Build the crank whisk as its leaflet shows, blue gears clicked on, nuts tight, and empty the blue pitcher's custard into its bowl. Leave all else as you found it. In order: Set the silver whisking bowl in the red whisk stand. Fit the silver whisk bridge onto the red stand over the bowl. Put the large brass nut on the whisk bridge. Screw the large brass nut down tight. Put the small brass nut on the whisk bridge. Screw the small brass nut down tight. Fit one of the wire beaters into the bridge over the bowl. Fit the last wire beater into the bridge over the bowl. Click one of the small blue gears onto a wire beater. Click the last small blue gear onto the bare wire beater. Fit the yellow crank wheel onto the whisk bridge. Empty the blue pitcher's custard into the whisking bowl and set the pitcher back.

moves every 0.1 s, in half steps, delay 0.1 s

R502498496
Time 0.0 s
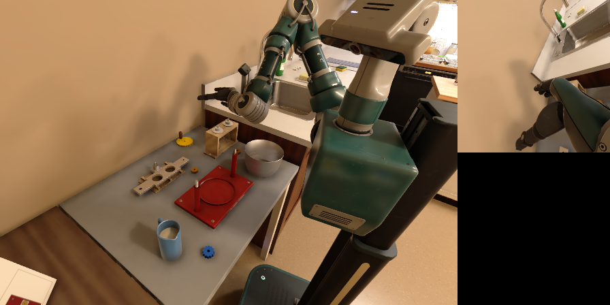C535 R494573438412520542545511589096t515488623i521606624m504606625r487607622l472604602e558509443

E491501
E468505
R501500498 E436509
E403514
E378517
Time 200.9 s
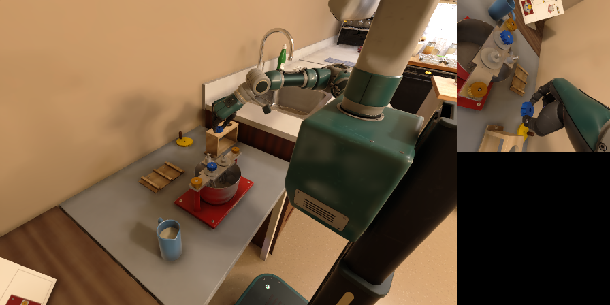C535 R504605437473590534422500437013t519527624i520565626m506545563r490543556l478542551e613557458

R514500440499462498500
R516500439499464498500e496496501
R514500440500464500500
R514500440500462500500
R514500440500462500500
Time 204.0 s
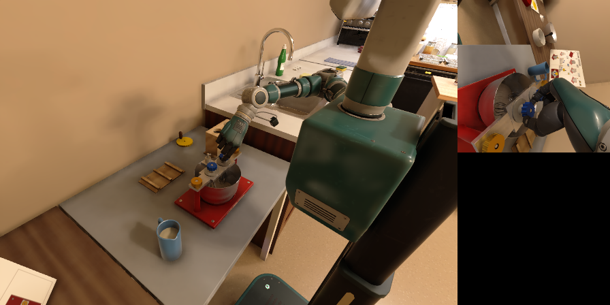C535 R510615406458590509478500402013t518527624i519564625m506545563r490543556l478542551e605562459

R499524498
R499524498t500528490
hold
hold
hold
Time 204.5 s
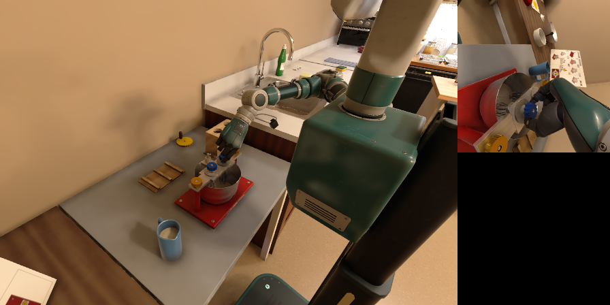C535 R510617406458590509478500402013t514526624i519563625m506545563r490543556l478542551e605563459

R499500498500500500500
hold
hold
hold
hold
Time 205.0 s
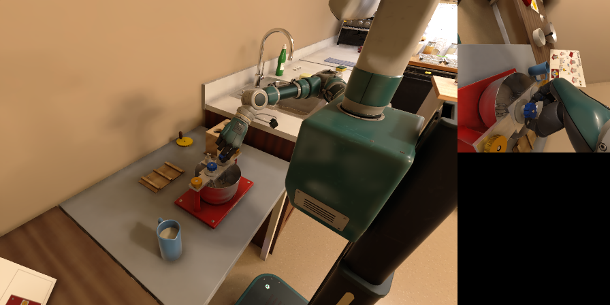C535 R510617406458590509478499402013t514526624i520563625m506545563r490543556l478542551e605563459

R500500497
hold
R500500497
hold
R500500497
hold
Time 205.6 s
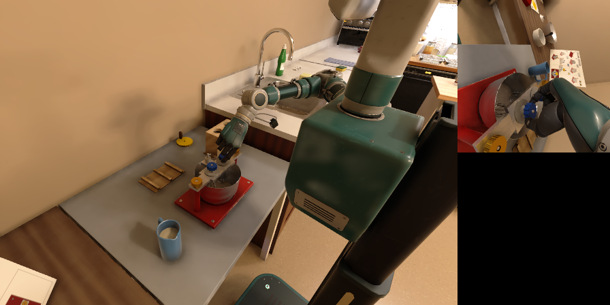C535 R510616406458590509478499402013t513526624i520563625m506545563r490543556l478542551e605563459

hold
R500500497
Rt504525492i500476490
R500508497t502511498i500490497
R499516498502500499500t500499500i501500500
R499514498i502501500
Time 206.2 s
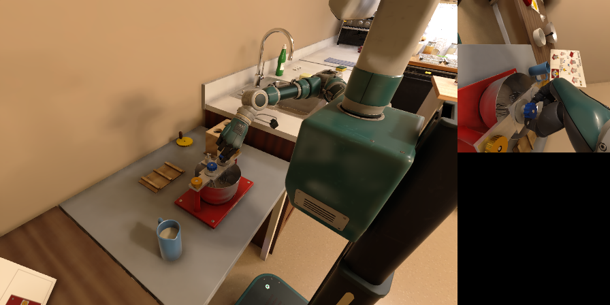C535 R510617406458590509478500402014t514525624i518563625m506545563r490543556l478542551e605563459

R502512499t500499500i501502500
Rt501498500i501502500
R500504497t501495500i501505501m500500501
Rt501491500i499514501m500499505r500498504l500499501
Rt501487500i498523500m500498507r500499504l501498505
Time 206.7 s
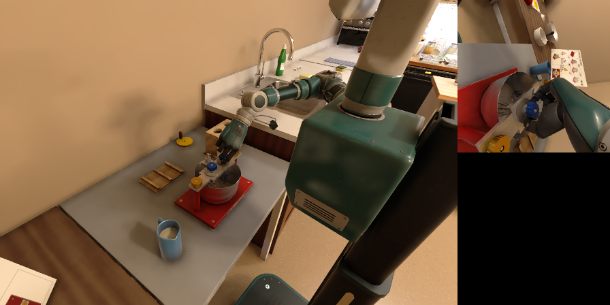C535 R510618406458590509478500402019t514521624i519565625m506545563r490543556l478542551e605564459

Rt501485500i497532499m500499507r500500505l500498504
Rt501484500i497524498m500500506r500499505l501499506
Rt501483500i498512500r500499505
Rt500488500i499504501m500500503r500499503l501499504
Rr500500502l500500502
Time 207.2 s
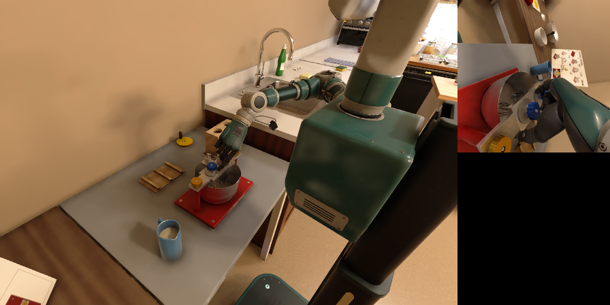C535 R510619406458590509478500402061t515497624i516601625m506543573r490540565l479539558e605564459

Rl500500501
hold
R500498497
R500482497
R500460497
R487448516500508500500
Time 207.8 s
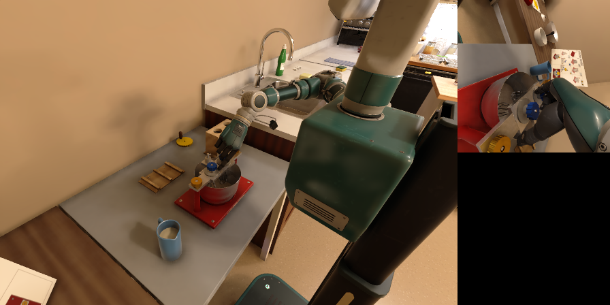C535 R510617406458590509478500402064t515493624i515601625m506543574r490540566l479539560e605564459

R469446543500520500500
R456456565500528500500
R448468574501532502500e491480502
R445480580501534502500
R443490581501534502500
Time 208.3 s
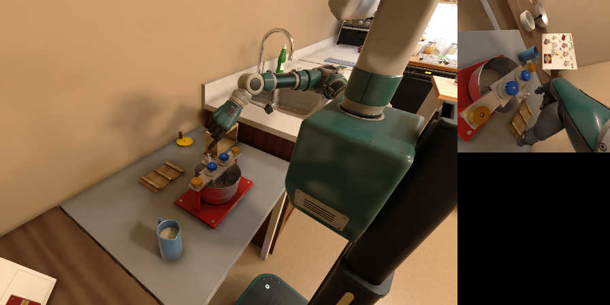C535 R501605420461590517460500408064t515493624i515601625m506543574r490540566l479539560e604558459

R443498581503534503500
R443504581503534503500
R443516581501536502500e467496502
R443528578501536502500
R446540576503536503500
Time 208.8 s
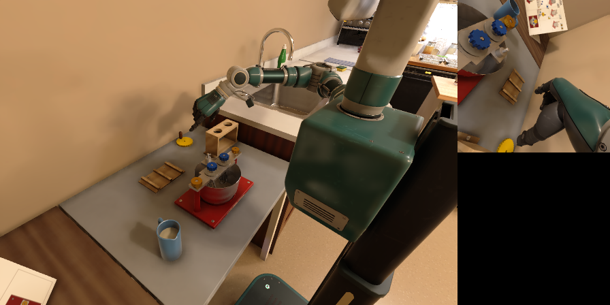C535 R486606444468590529433500426064t515493624i515601625m506543574r490540566l479539560e596558460

R450550570503536503500
R451556569504534502500
R451560566504534502500
R453562565501534502500
R453564565501534502500e443528486
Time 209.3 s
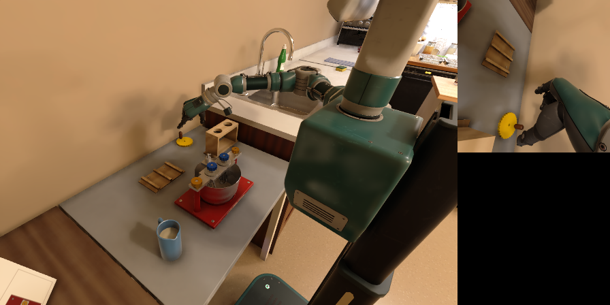C535 R473620465478589540412501452064t515493624i515601625m506543574r490540566l479539560e584562459

R461570552503528503500e444530485
R470576536503520503500
R484568522501512502500
R494550508
R500526497
